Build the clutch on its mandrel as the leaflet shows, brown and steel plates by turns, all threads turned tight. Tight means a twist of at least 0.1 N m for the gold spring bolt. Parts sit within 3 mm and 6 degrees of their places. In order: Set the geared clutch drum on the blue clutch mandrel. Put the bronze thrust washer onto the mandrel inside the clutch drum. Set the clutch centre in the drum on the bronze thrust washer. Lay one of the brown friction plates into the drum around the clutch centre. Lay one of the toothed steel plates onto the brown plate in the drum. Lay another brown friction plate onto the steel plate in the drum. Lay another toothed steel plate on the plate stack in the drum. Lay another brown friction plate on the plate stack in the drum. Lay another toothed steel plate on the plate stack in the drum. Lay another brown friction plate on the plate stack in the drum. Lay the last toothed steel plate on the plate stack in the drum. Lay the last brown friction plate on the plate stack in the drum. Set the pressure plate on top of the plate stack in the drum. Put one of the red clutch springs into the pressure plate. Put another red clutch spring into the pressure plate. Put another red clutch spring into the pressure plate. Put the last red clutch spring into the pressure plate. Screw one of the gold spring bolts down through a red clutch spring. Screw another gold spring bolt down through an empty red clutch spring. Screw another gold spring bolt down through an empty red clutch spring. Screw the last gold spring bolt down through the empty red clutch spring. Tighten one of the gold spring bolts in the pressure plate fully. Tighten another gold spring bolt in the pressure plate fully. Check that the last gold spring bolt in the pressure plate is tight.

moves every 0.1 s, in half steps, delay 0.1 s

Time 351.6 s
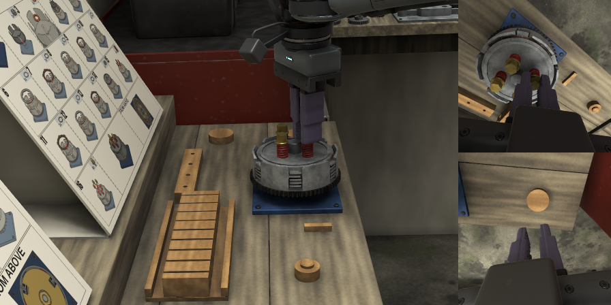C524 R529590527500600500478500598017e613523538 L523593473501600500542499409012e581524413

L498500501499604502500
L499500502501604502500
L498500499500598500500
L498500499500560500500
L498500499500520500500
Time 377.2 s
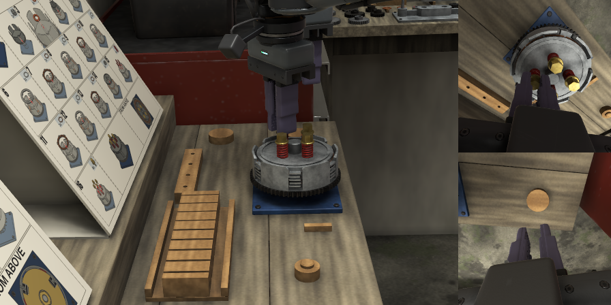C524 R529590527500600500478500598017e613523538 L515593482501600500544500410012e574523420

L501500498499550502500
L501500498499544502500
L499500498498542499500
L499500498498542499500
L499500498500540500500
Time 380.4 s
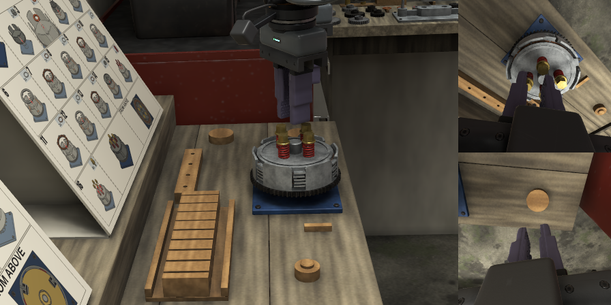C524 R529590527500600500478500598017e613523538 L520589482500600500552500414021e580524419

L502500501
hold
hold
L500518500500496500500
L499532498500492500479
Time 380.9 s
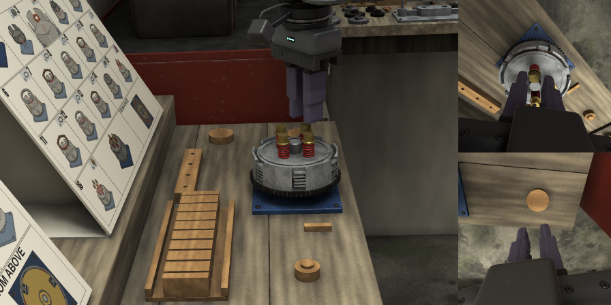C524 R529590527500600500478500598017e613523538 L523589482500600500555500416021e582524418

L499522498
L500506500500498500500
hold
hold
hold
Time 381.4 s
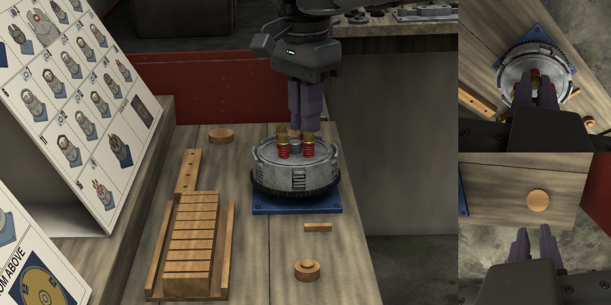C524 R529590527500600500478500598017e613523538 L523593482500600500558500419012e580524417

L500500500500506500500
L500500500500542500500
L500500500500576500500
L500500500500572500500
L498500501500554500500e488498499
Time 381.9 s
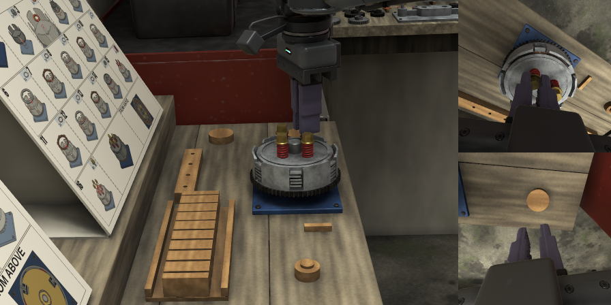C524 R529590527500600500478500598017e613523538 L523593481501600500525500403012e578524417

L497500503500544500500
L497500503502542501500
L497500503502542501500
L498500501499540502500
L498500501499526502500
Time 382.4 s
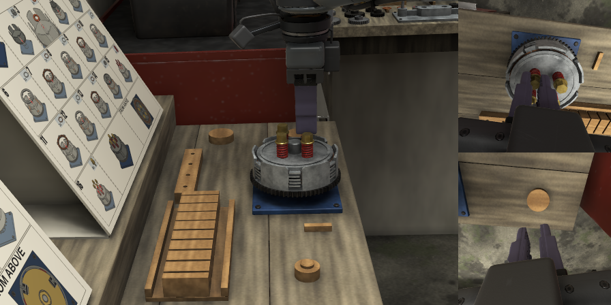C524 R529590527500600500478500598017e613523538 L523593481501600500485500401012e575523417

L499500502
L499500502500504500500
hold
L499500502502500501508
L499500502502494501500
L499500502500486500500
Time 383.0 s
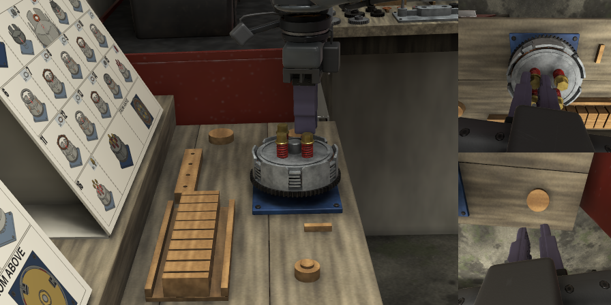C524 R529590527500600500478500598017e613523538 L523593482500600500478500402013e573523416

L499500502500482500500
L499500502500480500500
L501500502500480500500
L501500502500478500500
L501500502502470501500
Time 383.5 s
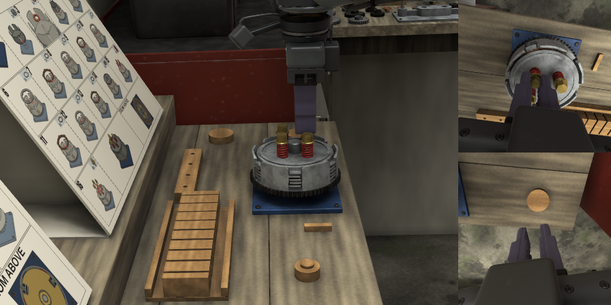C524 R529590527500600500478500598017e613523538 L523593482500600499495499400013e575523417

L502500501502460501500
L502500501500456500500
L502500501500458500500
L502500501501474498500
L502500501501490498500
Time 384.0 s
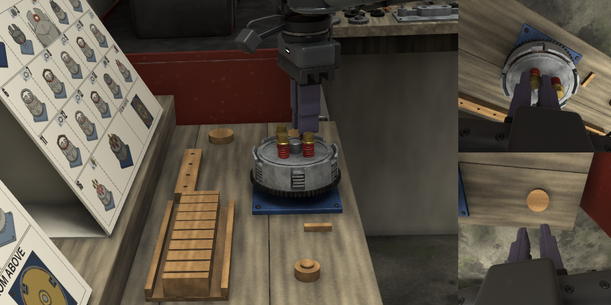C524 R529590527500600500478500598017e613523538 L523593482500600500529500404014e578524416

hold
hold
L500500500500500500510
L500500500500500500507
hold
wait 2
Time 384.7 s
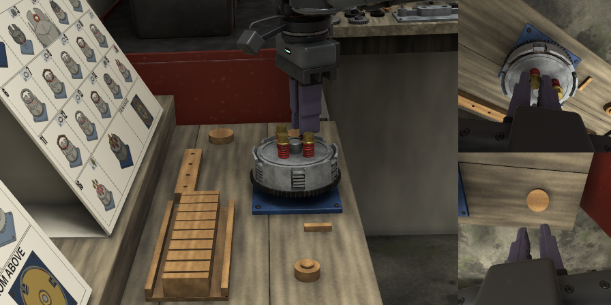C524 R529590527500600500478500598017e613523538 L523593482500600500533500406022e579524417

hold
L500500500500504500500
L500498500500510500500
L499490498500512500500
L500476494500510500500
